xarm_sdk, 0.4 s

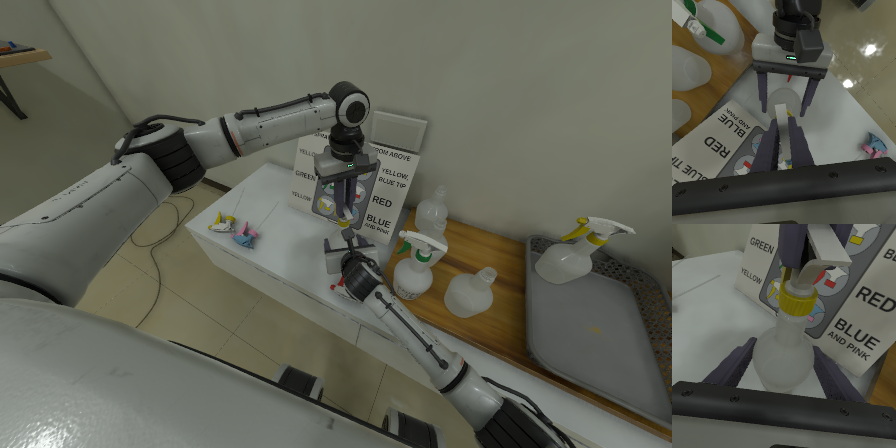R 553 143 444, 74 39 -56, 47 -88 1, 88. L 546 139 586, 0 0 -100, -68 73 0, 15. Base. Camera 145 25 997, 63 22 -74, 32 -95 0
right.set_servo_cartesian([553.1, 142.7, 444.0, 179.4, -56.3, 28.5])
right.set_gripper_position(585)
left.set_servo_cartesian([546.1, 139.3, 585.6, -179.9, 0.1, -137.0])
left.set_gripper_position(99)
base.move(0.0, 0.0, 0.0)

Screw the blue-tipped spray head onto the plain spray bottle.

right.set_servo_cartesian([553.1, 142.8, 443.5, 179.5, -56.0, 28.5])
right.set_gripper_position(544)
left.set_servo_cartesian([546.3, 139.6, 585.4, -180.0, 0.1, -188.9])
left.set_gripper_position(0)
